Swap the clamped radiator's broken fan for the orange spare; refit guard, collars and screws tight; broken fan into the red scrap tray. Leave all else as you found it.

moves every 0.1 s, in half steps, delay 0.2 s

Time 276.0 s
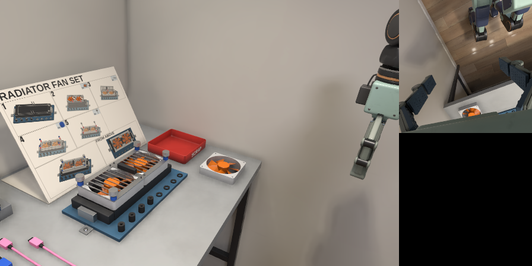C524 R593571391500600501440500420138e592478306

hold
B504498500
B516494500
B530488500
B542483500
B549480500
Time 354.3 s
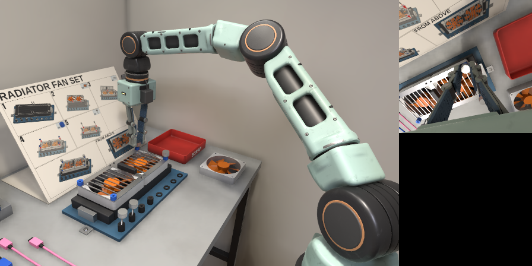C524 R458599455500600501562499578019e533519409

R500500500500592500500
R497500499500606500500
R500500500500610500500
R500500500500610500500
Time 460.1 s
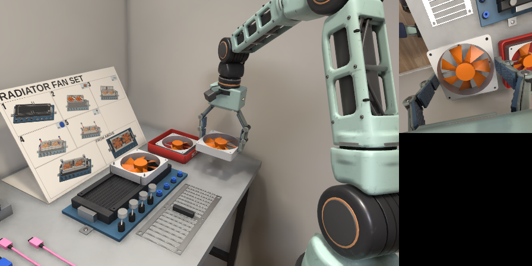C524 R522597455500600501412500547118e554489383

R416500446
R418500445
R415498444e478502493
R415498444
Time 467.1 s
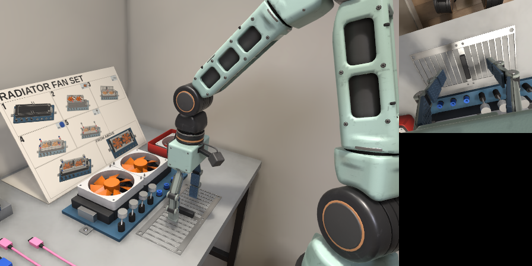C524 R498617404500600501455501411089e551484370

R500502500500500500463
hold
hold
R498500501500500500476
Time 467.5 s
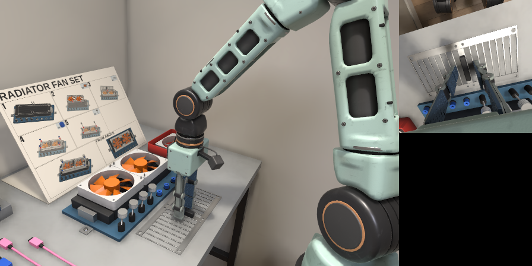C524 R498618404500600501455501411031e550485372

hold
R500500500
hold
hold
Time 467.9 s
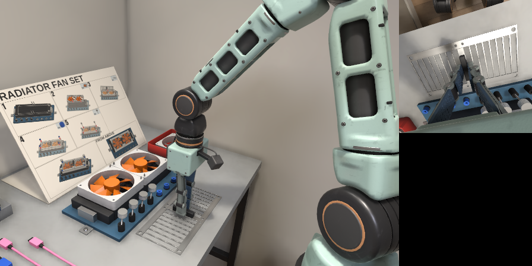C524 R497618404500600501455501411012e550485372

hold
R500496500
R500476500
R500452500500500500504
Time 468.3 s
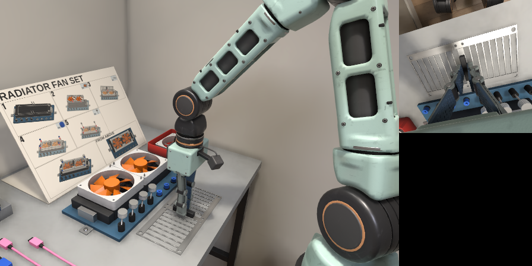C524 R498618404500600501455501411011e550485372

R500428500
R500416500
R496426501
R491448505
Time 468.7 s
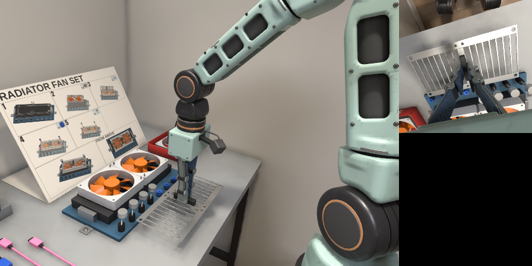C524 R498606404500600501455501411011e553482365

R477468513
R460482519
R440494529
R424500537
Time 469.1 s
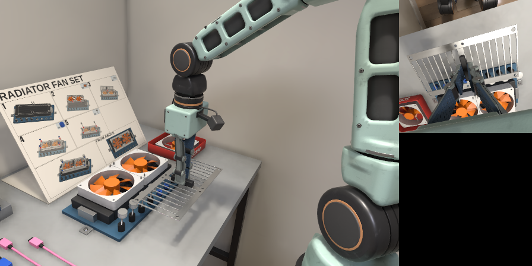C524 R494595405500600501455501411011e555481359

R414500543
R412500544
R414500543e452540559
R414500543
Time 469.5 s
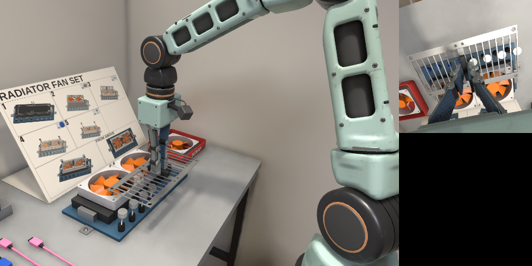C524 R477595414501600500455500411011e547486372

R428504536
R446510527
R470516516
R484520508
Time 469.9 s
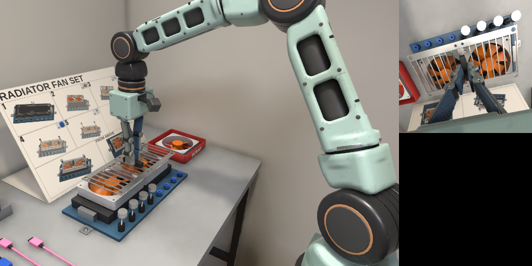C524 R460596422501600500455500411011e535496384

R494512502
R498504501
hold
hold
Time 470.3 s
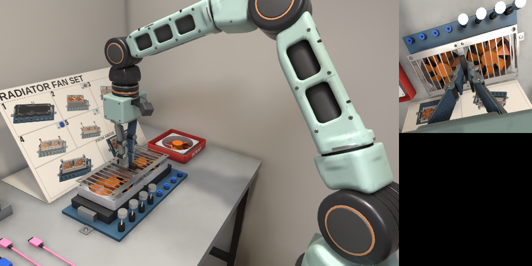C524 R457599424500600501455501411011e531499387

R500508500
R500514500
R500516500
R500514500
hold
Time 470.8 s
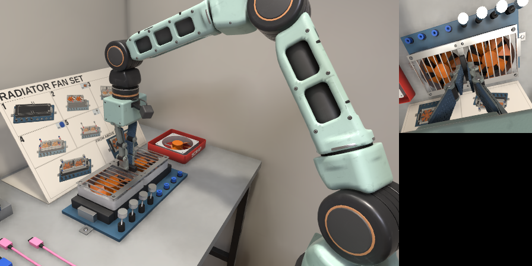C524 R457601424500600501455501411011e531500387

R500502500
hold
hold
R500502500500500500514
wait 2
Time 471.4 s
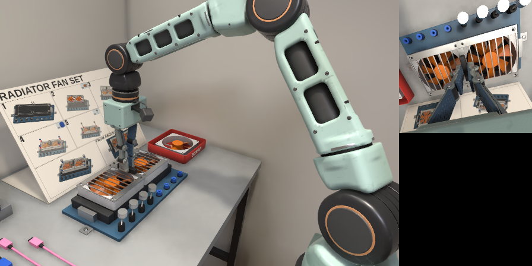C524 R457602424500600501455501411011e530500388

hold
hold
hold
R500488500
R500470500
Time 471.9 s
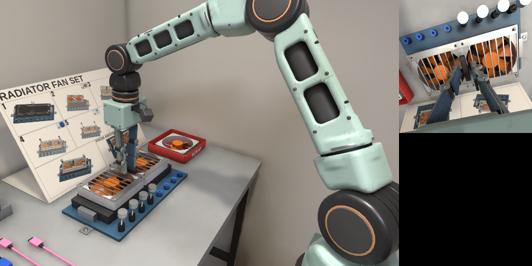C524 R457602424500600501455501411025e530500388

R506464498501506502500
R514470497500512500500
R531480492500526500500
R551490487500544500500
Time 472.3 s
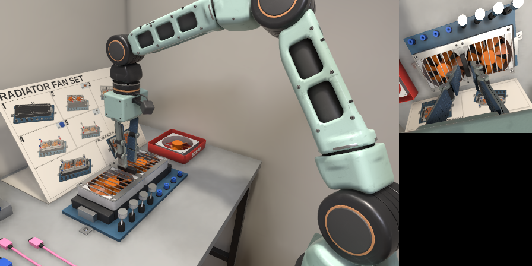C524 R458597424499600501452500412025e532498386

R568496483500558500500
R578500481500568500500
R571504484498560501500
R551508487497544499500
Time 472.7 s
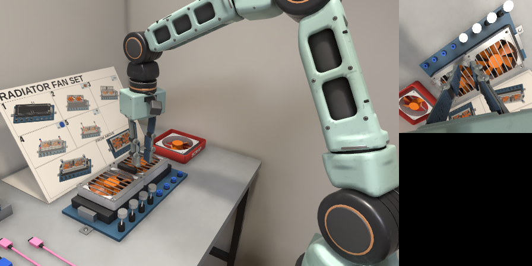C524 R470595421499600502424500434025e538492379

R529520493499526498500
R514534497499512498500
R506548500
R502556499e488514526
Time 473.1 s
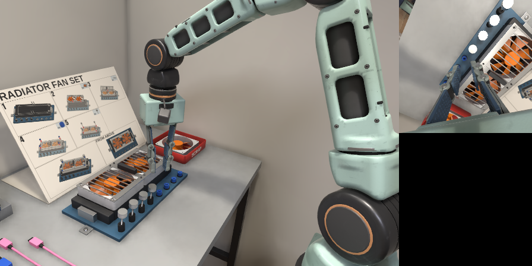C524 R480598418499600501409500459025e544487373

R499552498500500500500e490514525
R500544500
R500530500
hold
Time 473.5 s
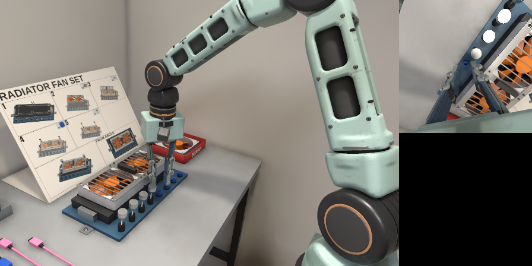C524 R480609418500600500408500460025e541490378

R500502500
hold
hold
R500508500
R500516500
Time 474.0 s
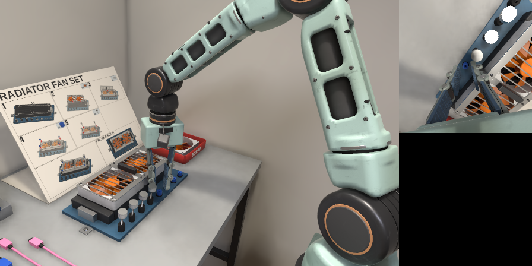C524 R480612418500600501408500460025e540491379

R500518500
R500514500
R500508500
hold
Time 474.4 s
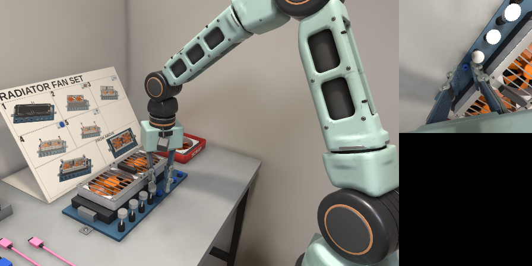C524 R480615418500600500408500460025e539492380

hold
R500500500500500500483
hold
hold
hold
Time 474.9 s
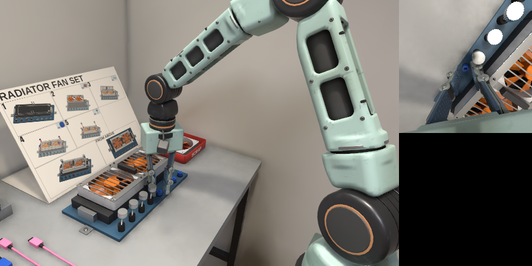C524 R480616418500600501408500460024e539492381

hold
hold
R500496500
R500474500500500500504
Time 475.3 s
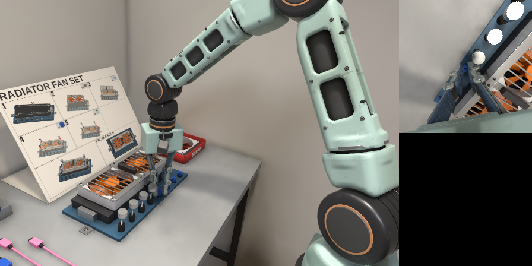C524 R480616418500600501408500460014e539492381

R500448500
R500428500
R498422501
R493438498
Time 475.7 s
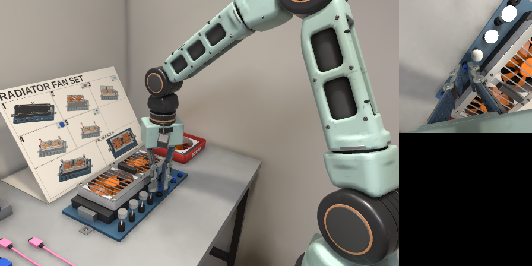C524 R480610418499600501408500460013e541490378

R483460494
R459482488
R435494482
R414500477
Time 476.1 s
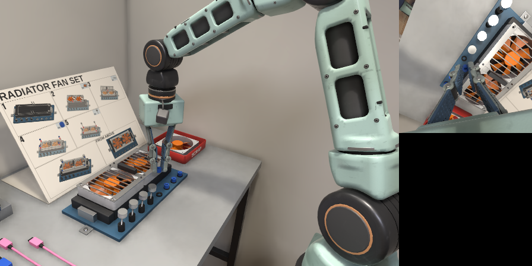C524 R479597418499600501408500460013e544487373

R404500472
R397502470
R397502470
R401500471
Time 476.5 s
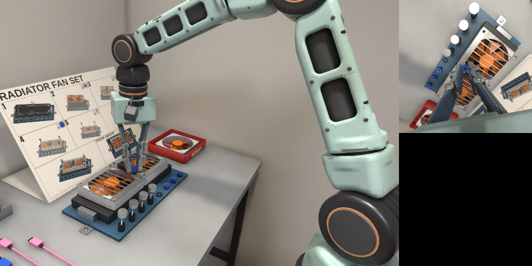C524 R461596413500600500408500460013e533492376

R411500474
R433506480e458534507
R455512487
R474522493
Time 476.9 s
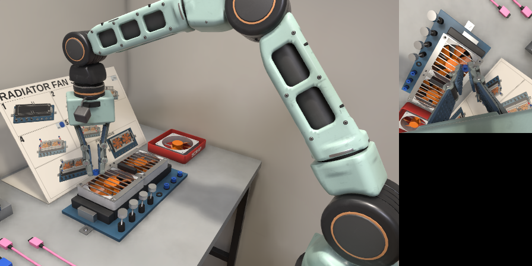C524 R440596407500600500408501460013e519501378

R489528498
R498520501
R500506500
hold
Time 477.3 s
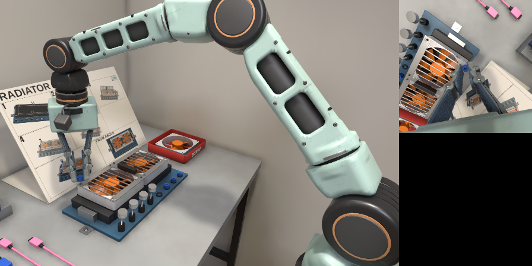C524 R433600405500600500408500460013e513506379

hold
R500506500
R500510500
R499510498
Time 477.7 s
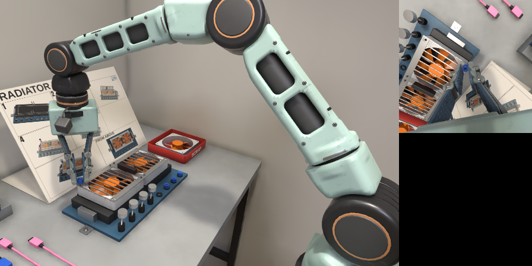C524 R433601405499600501408500460013e514506380

hold
R500500500
hold
R500500500500500500511
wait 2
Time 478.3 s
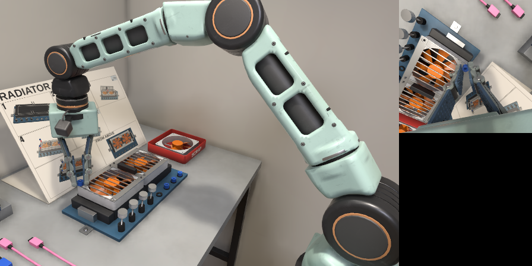C524 R433602405500600501408500460013e513507380

hold
hold
hold
R500496500
R500480500
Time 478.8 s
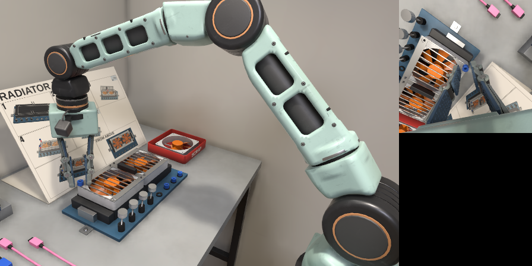C524 R433602405500600501408500460025e513507380

R503462501
R513462506
R526474512
R552488523
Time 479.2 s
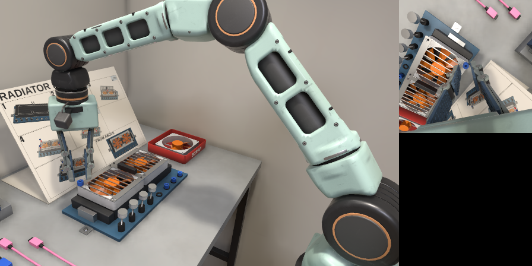C524 R433597405499600501408500460025e514505379

R574496532
R589500539
R597500543
R600500544
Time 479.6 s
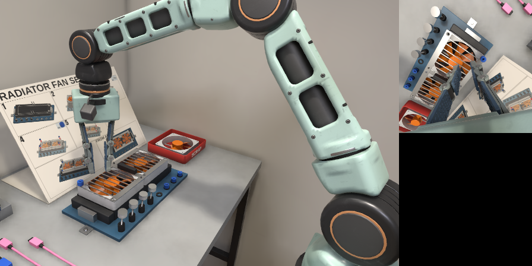C524 R446595410499600501408499460025e522499379

R599500542
R597500543
R592500540
R577502533
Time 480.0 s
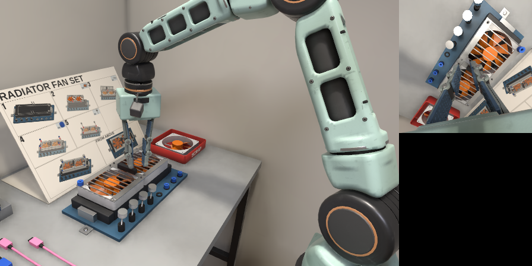C524 R468595420499600501408499460025e536491377

R559508525
R535522514e514500510
R515536507
R505552502
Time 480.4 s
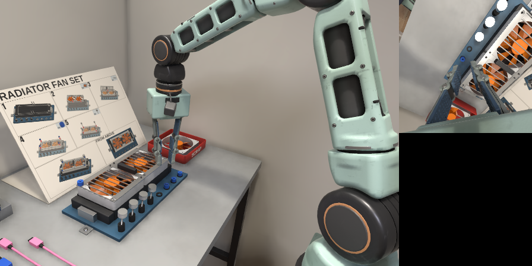C524 R484596426499600501408500460025e545488376

R500558500
R500556500
R501544502
R500524500
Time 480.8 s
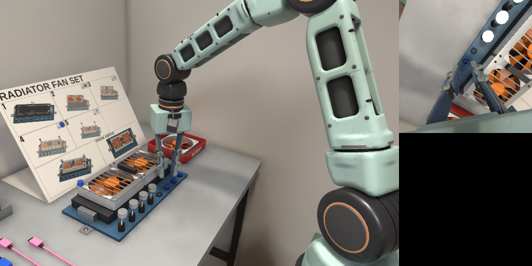C524 R485608427500600500408500460025e543490380

R499506498
hold
hold
R499508503
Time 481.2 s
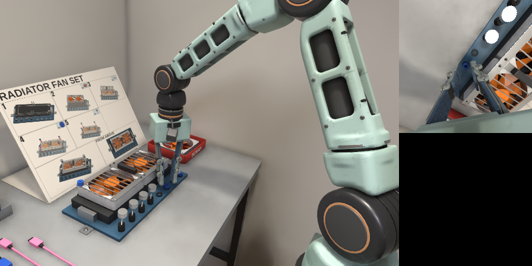C524 R485612427500600500408500460025e542492382

R499516503
R498518501
R499514498
R500508500
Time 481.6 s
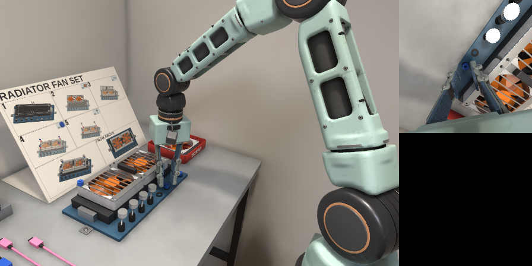C524 R484614427500600501408500460025e541493383

hold
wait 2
R500500500500500500484
hold
hold
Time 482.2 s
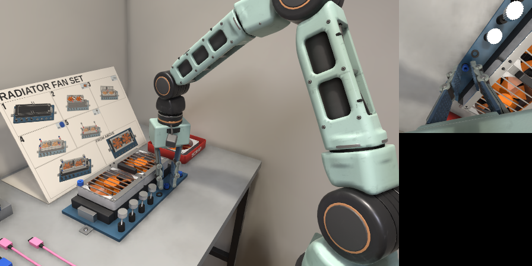C524 R484616427500600501408500460025e540493384

hold
hold
hold
R500486500500500500495
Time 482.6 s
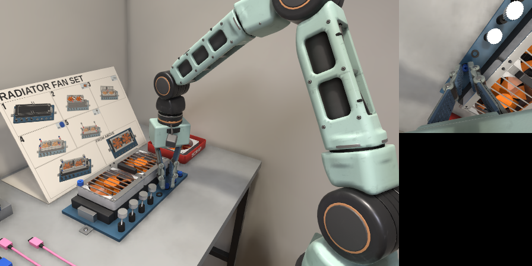C524 R484616427500600501408500460014e540493384

R500464500
R500440500
R500424500500500500500
R499428496
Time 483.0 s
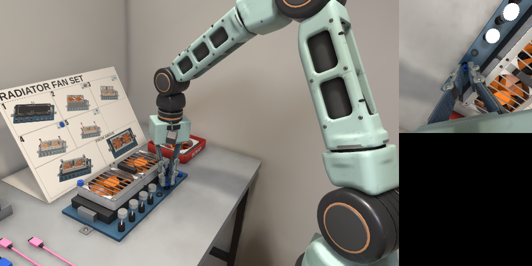C524 R484612427500600501408500460014e541492382

R495448491
R485472482
R473486467
R458494452
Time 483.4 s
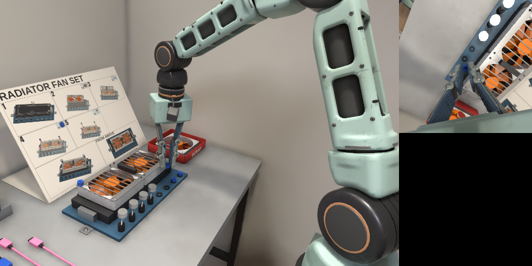C524 R484598426499600501408500460014e545488376

R446498435
R438500425
R436502421e477504489
R438500425e476506494
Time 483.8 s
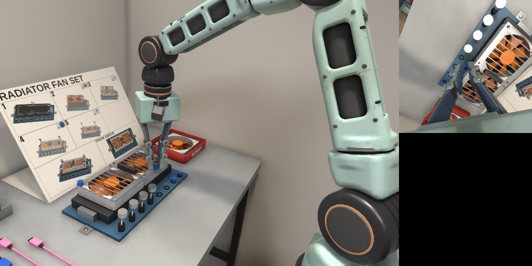C524 R475596416500600501408500460014e542487373

R442500430
R452504441
R467510457
R480518475
